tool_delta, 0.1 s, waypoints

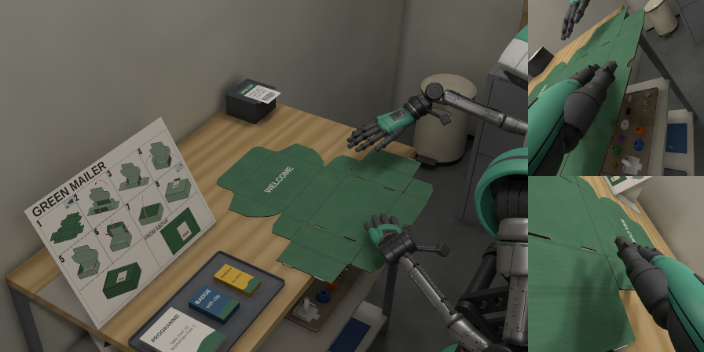R 324 1133 1603, -27 96 -7, -89 -28 -37, 29, tips 56 104 74, 27 142 99, 4 153 102, -18 144 97, -40 121 88. L 295 1168 1222, 0 97 25, -4 25 -97, 30, tips 55 -104 75, 27 -143 97, 5 -153 102, -17 -144 98, -39 -119 90. Base. Camera 1954, 0 60 80, 100 1 0

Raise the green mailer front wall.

R407515508493492511501t500500500i500502497m500500499r500500501l499502497 L535505524498500499499t501500500i500500500m500501501r500500500l499496495 B500500500
